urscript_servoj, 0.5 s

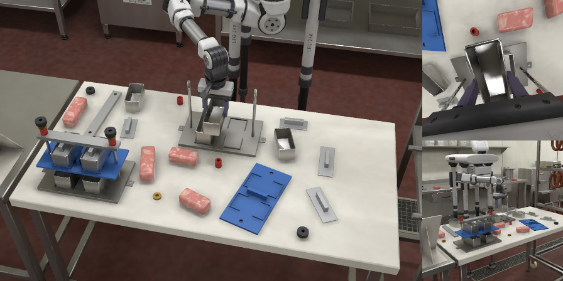R joints 75 105 -86 116 -75 87 40, 658 -121 949, 0 -1 -100, 1 -100 1, 58. Torso joints 606. Base. Camera 2009 178 2140, -70 -16 -69, -22 98 -1
servoj([1.3148, 1.8335, -1.5033, 2.0189, -1.3092, 1.5221, 0.6938])
rq_move(121)
set_torso([0.606])
set_base([0.000, 0.000, 0.0000])

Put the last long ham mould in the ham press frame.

servoj([1.3099, 1.8036, -1.5865, 2.2336, -1.3987, 1.4221, 0.9053])
rq_move(149)
